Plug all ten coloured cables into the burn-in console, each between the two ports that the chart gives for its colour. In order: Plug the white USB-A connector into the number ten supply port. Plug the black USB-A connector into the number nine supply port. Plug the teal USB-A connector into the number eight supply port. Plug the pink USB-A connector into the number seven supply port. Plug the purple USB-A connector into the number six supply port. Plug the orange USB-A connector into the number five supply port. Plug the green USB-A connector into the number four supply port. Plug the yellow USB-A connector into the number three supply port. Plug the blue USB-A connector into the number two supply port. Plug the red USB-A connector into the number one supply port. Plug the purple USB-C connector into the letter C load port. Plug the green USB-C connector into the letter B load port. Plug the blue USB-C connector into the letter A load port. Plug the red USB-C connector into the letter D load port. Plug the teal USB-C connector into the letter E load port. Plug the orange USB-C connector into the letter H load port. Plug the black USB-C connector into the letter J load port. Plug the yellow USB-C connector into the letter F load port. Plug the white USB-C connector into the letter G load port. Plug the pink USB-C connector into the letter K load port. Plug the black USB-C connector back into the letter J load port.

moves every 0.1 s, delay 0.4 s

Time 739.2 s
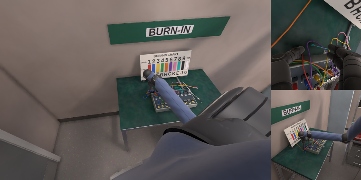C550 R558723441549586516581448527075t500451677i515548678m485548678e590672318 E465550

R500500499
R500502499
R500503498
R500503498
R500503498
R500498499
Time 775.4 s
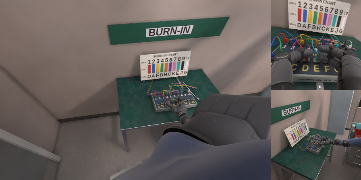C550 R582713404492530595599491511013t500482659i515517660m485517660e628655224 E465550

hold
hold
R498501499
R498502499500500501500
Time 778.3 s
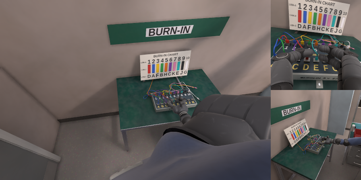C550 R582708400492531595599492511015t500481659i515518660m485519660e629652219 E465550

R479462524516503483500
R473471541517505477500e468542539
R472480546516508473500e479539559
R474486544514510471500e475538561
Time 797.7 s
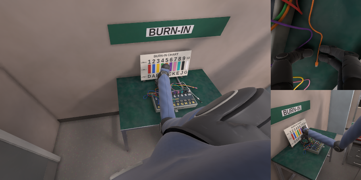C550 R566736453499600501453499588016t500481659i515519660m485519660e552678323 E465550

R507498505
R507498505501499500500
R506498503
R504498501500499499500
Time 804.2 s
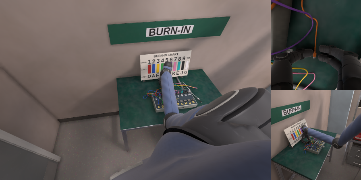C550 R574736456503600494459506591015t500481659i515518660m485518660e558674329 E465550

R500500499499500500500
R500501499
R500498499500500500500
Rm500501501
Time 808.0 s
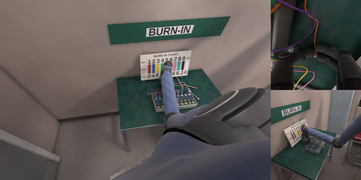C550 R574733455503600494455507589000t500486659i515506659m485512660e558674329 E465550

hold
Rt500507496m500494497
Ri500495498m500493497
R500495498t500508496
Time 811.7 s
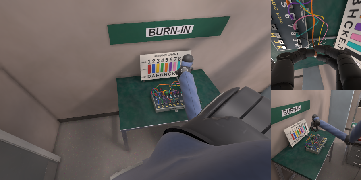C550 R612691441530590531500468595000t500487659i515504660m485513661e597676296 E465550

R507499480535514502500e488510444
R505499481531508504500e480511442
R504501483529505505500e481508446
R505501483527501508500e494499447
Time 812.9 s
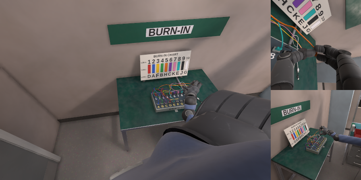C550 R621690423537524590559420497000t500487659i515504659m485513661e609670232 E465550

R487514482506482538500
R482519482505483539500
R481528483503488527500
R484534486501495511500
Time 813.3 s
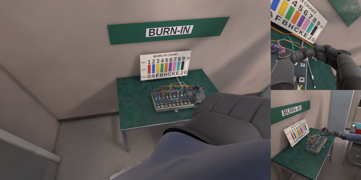C550 R619692416506518598589454502000t500487659i515503659m485513661e620659221 E465550

R488533490e492507502
R493528493500499500500e496505505
R498521496
R499513498
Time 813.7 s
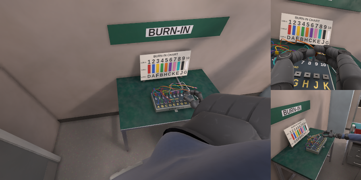C550 R612702408482509598598496519000t500487659i515503659m485513661e617660218 E465550

R498505499
hold
hold
R499499500
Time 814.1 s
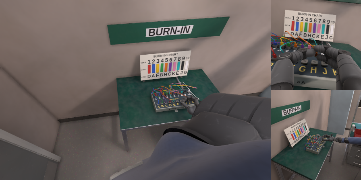C550 R610713406481508598598496519000t500487659i515503659m485513661e615662219 E465550

hold
hold
hold
R499500501
hold
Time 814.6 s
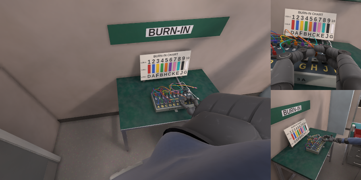C550 R610714406481509598598496520000t500487659i515503659m485513661e615662219 E465550

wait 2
R499499500499499500500
R499500500496497499500
R499500500494496498500
R499500499494495498500
R500501499493495498500
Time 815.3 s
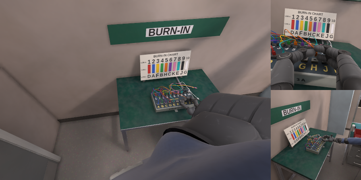C550 R610714406481509598598496520000t500487659i515503659m485513661e616662219 E465550

R500501500493495498500
R499500500494496499500
R498500500
R499500501
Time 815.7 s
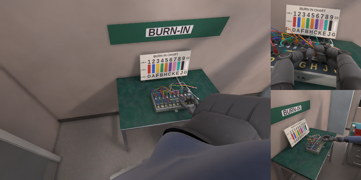C550 R610715406475517595597496526000t500487659i515503659m485513661e624657221 E465550

R499500501
hold
R498500501
hold
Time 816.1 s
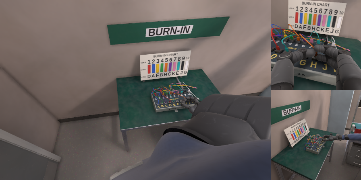C550 R610716406471524593595497530000t500487659i515503659m485513661e628654222 E465550

R499499500
hold
hold
hold
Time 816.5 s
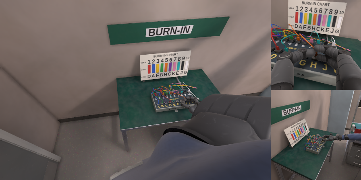C550 R610716406471524593595497530000t500487659i515503659m485513661e628654223 E465550

hold
hold
hold
hold
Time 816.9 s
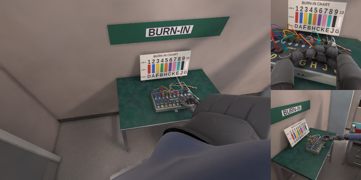C550 R610716406471524593595497530000t500487659i515503659m485513661e628654223 E465550

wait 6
R498499500499500499500
R498499500498501497500
R498500500
R498500500499500499500
R498500500
R498499500500501501500
R499500500500501503500
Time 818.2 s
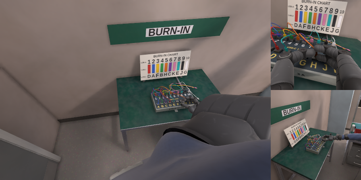C550 R610716406473526593595495529000t500487659i515503659m485513661e628654223 E465550

R499500500501500504500
R499501500502499504500
R500501500502499504500
hold
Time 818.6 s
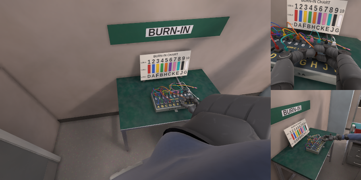C550 R609717406473526593596497529000t500487659i515503659m485513661e627654222 E465550

R499501500501500500500
hold
hold
R499501500499500499500
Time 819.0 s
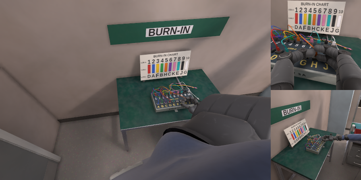C550 R610717406471522593595501530000t500487659i515503659m485513661e627655223 E465550

R499500501497499497500
R498500501496498495500
R498500502495498494500
R498500501495499495500t500506496i500498498m500493497
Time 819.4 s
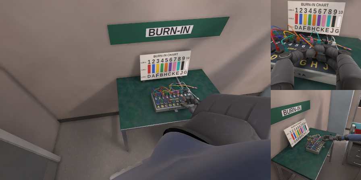C550 R610717406471522593596500529000t500487659i515503659m485513661e627655223 E465550

R498500501496500496500t500507496i500497498
R498500501497500497500i500496498m500492497
R498501501498500498500t500508495m500492496
R498501501499500498500
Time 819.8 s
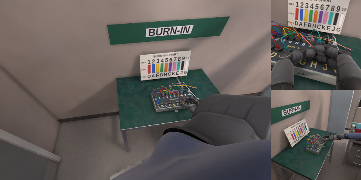C550 R609717406471531591595495532000t500487659i515503659m485513661e631652224 E465550

hold
hold
R499501500499500500500
R499501500498500500500
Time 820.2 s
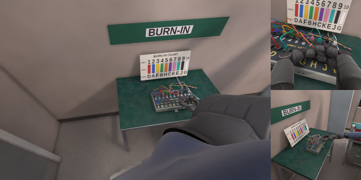C550 R609717407473534590595492532000t500487659i515503659m485513661e633651225 E465550

R499502501497500500500
R499503501496500500500
R499503500496500500500
R499503500496500500500
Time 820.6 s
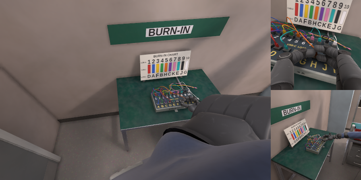C550 R609717407473536589594492532000t500487659i515503659m485513661e633650225 E465550

R499503500496499500500
R499503500
R499503500498500500500
hold
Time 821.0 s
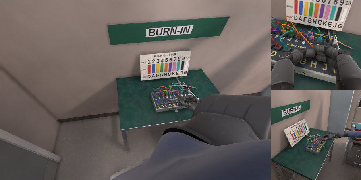C550 R609717407473540587594494532000t500487659i515503659m485513661e636649227 E465550

hold
hold
Rt500509495i500495497m500490496
R499504499500500501500t500510494i500494496m500490495
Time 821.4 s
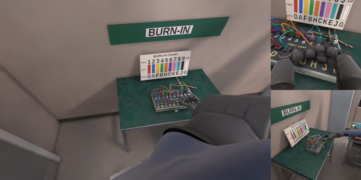C550 R609717407472543586594495533000t500487659i515503659m485513661e637648227 E465550

R500505499
R500506499499500501500
R500507499498500502500
hold
R500507499498500501500
hold
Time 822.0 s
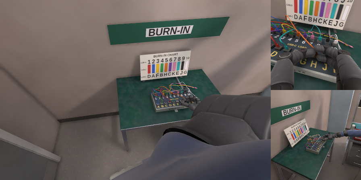C550 R609717407472542586594496533000t500487659i515503659m485513661e637648228 E465550

hold
hold
hold
hold
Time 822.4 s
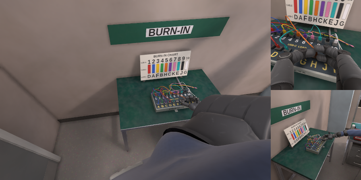C550 R610717408471543585594498533000t500487659i515503659m485513660e638647229 E465550

R500506498
R500504498t500509494i500496497m500491496
R500502499t500508495i500496498
R500501499
R499500499i500497498m500492496
R499499499
Rt500507496
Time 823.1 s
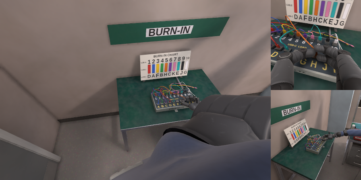C550 R610717407471544585594498533000t500487659i515503659m485513661e638647228 E465550

Rm500492497
Ri500497498m500493497
Rt500506496
Rt500504498i500499500m500495498
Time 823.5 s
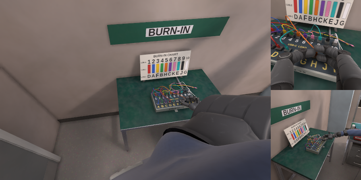C550 R609717407471544585594498533000t500487659i515503659m485513661e638647227 E465550

hold
R500499500t500501498i500503500m500498498
Rt500498499i500508500m500501499
Rt500496499i500511500m500503499
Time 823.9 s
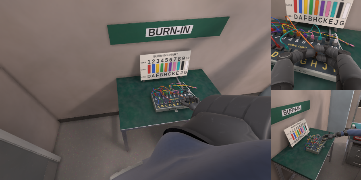C550 R609717407471544585594499533000t500487659i515503659m485513661e638647227 E465550

Rt500496500i500510501m500504500
Rt500497500
hold
Ri500501500
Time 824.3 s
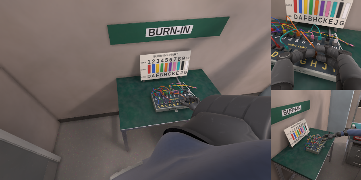C550 R610717407471544585594499533002t500486659i515508660m485513660e638647227 E465550

hold
R500498500
hold
hold
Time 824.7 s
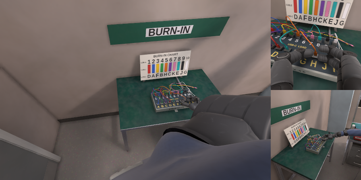C550 R610717407471544585594499533011t500482659i515516660m485516660e638647227 E465550

hold
Rt500499500i500501500m500501500
hold
R500497499
R501493498
R500489498503503499500
R498486499508508498500
R495489499510510498500
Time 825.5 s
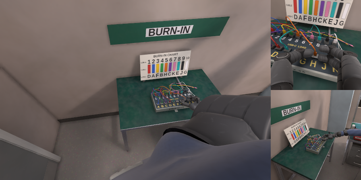C550 R610716406471544585594499533013t500481659i515517661m485517660e638647227 E465550

R493495500510510498500
R491499503507507498500
R492501504
R495500504501501500500
